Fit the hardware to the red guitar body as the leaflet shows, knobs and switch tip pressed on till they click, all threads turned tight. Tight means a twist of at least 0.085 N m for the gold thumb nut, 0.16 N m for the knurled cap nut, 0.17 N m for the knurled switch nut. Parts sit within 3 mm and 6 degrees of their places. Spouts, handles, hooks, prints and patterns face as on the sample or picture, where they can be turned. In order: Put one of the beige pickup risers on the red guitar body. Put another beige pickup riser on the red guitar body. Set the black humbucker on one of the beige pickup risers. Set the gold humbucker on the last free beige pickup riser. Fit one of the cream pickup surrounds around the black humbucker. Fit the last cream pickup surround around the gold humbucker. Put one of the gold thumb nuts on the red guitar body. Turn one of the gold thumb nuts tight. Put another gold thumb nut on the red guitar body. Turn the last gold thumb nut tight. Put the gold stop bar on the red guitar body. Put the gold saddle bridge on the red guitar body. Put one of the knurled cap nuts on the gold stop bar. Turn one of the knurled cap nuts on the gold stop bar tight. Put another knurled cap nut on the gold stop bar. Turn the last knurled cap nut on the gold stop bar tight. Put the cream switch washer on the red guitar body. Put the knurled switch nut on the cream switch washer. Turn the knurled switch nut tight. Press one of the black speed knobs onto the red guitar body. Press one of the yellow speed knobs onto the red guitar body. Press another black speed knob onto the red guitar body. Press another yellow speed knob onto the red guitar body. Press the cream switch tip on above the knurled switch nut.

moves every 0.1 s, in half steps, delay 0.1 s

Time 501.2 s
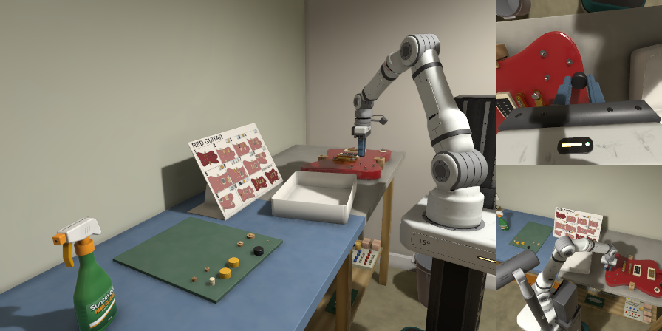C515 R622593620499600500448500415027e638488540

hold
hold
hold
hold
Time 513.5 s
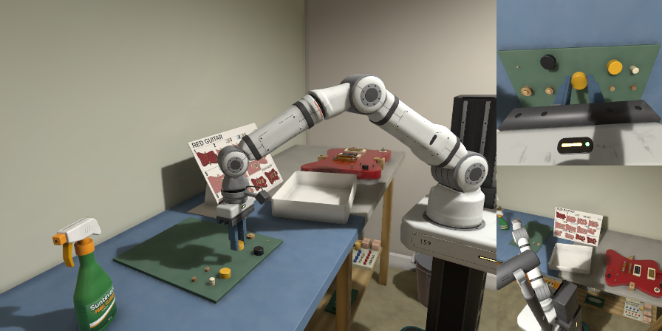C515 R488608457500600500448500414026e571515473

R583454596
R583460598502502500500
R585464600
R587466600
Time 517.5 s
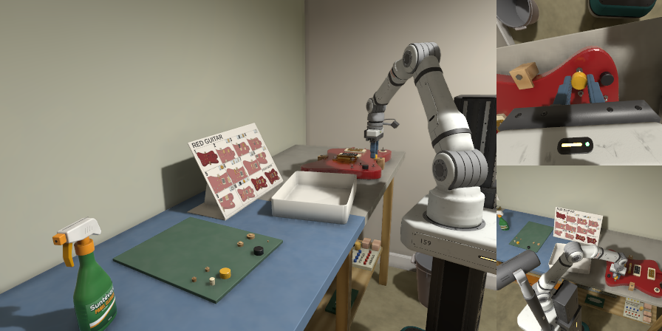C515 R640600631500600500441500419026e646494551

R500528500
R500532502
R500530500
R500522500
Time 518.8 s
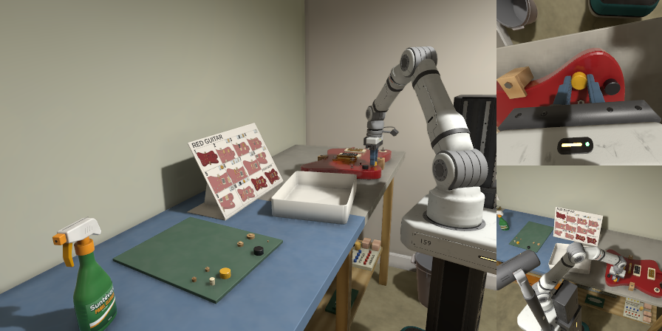C515 R640609631500600500441500419026e645497555

R500518500
R500524500
R500528500
R500534500
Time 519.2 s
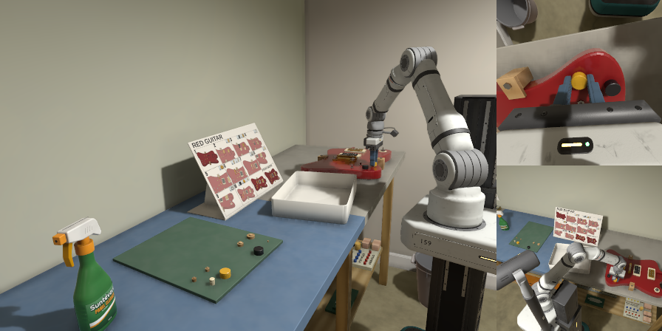C515 R640609631500600501441500419026e645497555

hold
hold
R500520502
R500508502
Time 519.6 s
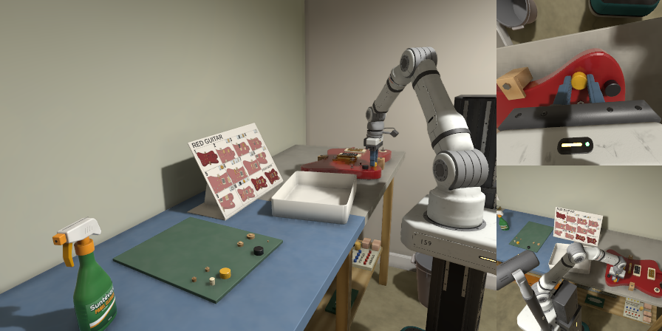C515 R640609631500600500441500419026e645497556

R500502502
R500498500
hold
hold
hold
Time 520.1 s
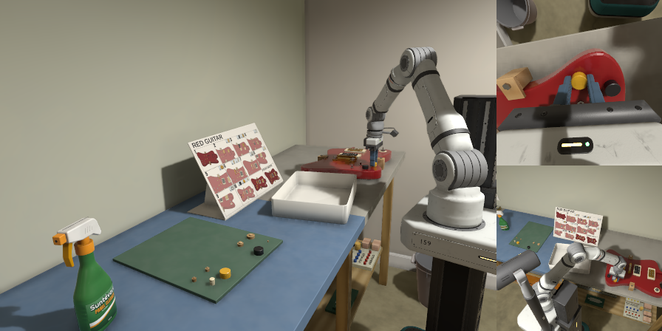C515 R640609631500600500441500419026e645497555

hold
R500498502500500500510
R500498502500500500508
hold
R500500498
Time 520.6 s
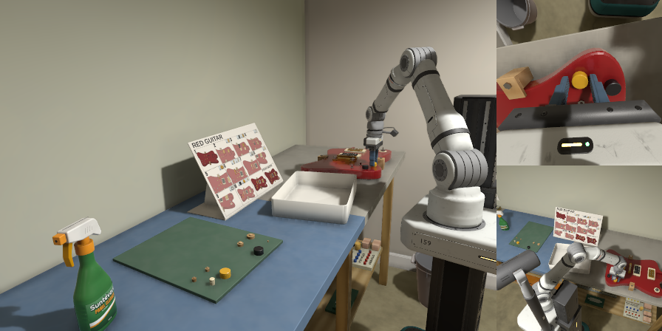C515 R640609632500600500441500419036e645497555

hold
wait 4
R498480498
R493460492
R474448468
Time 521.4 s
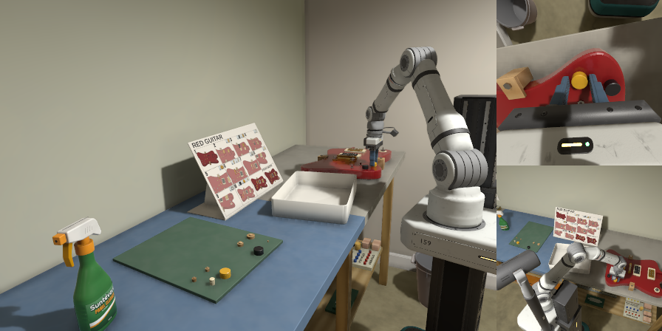C515 R640608631500600500441500419034e645496555

R452450441
R430454419
R421462403
R416472396
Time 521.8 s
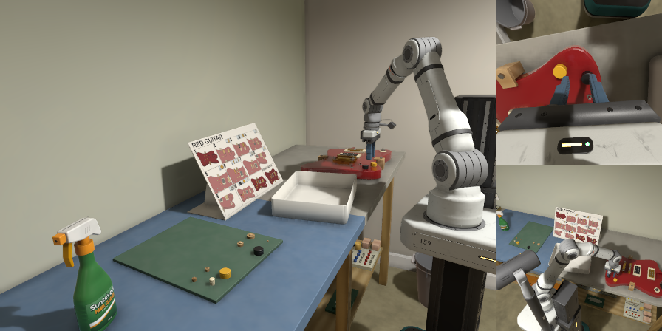C515 R631598621500600500441500419034e642489543

R414476396
R412480396
R412482396
R412484394
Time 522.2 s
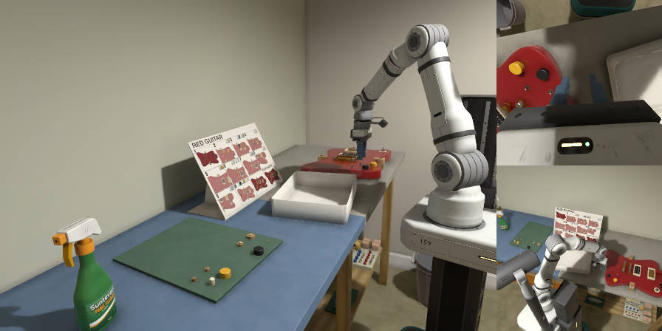C515 R614593600500600500441501419034e638481527

R412484394
R412486394500502502500
R410488396
R410490396
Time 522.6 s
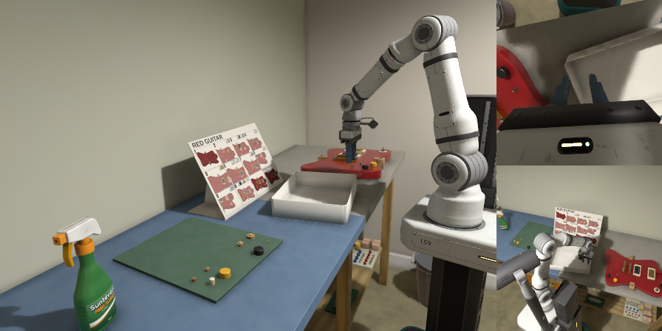C515 R596589579500600501441501419034e636477514

R410492394498500500500
R412494394
R410498394
R410502394
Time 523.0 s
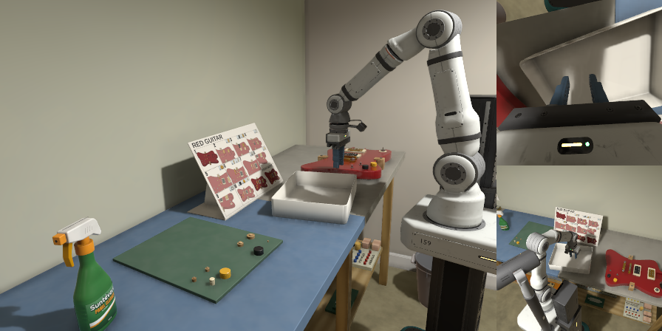C515 R578588558501600501441501420034e634476505

R410504394
R410508394
R410514394
R408518396
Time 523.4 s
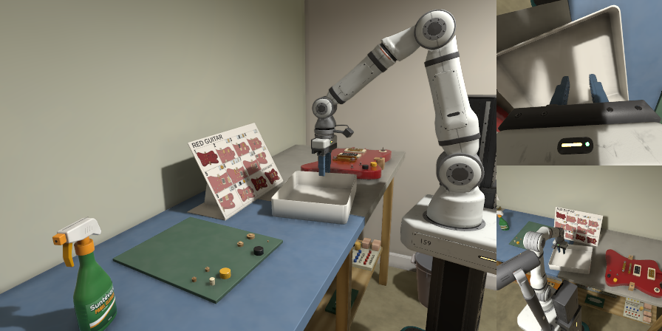C515 R560588536501600501441501420034e628476502

R410518396
R410520394
R410522394
R408526394498502502500
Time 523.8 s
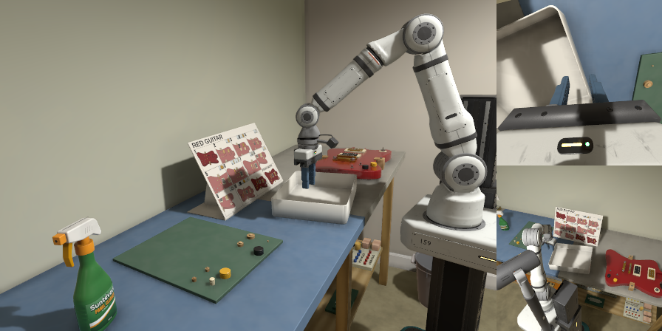C515 R542592515501600501441501420034e617479498

R410526396
R410528396
R410530396
R410532396
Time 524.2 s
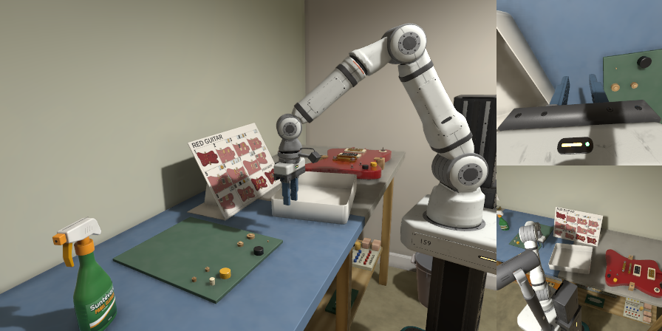C515 R525597494500600501440501420034e602486492

R412534398
R421536407
R430538419
R450538441
